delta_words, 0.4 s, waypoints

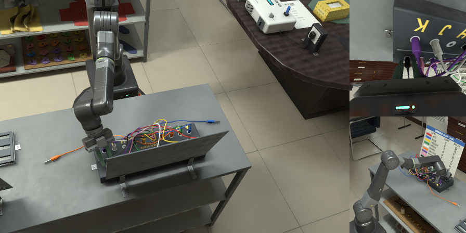R -133 1156 636, 36 78 -51, 81 0 58, 23. Base. Camera 1232, 9 79 60, 99 -12 0

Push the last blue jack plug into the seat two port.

R left 6 up 12 away 8 tipaway 0 B500500500
